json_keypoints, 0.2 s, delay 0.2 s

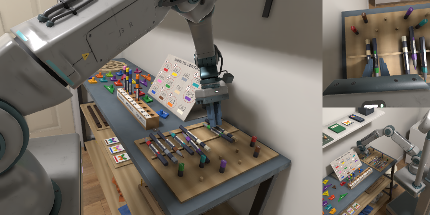R 604 226 53, 9 -41 -91, -98 -20 -1, 18. Base. Camera 202 -280 391, 33 84 -43, 94 -33 7
{"arm": {"points": [593.7, 275.1, 162.4, 622.8, 230.2, 53.3, 585.9, 222.7, 53.1]}, "base": [0.0, 0.0, 0.000]}

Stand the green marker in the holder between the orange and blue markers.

{"arm": {"points": [594.2, 274.9, 147.5, 621.5, 229.5, 38.2, 584.6, 222.4, 38.4]}, "base": [-0.1, 0.1, 0.000]}
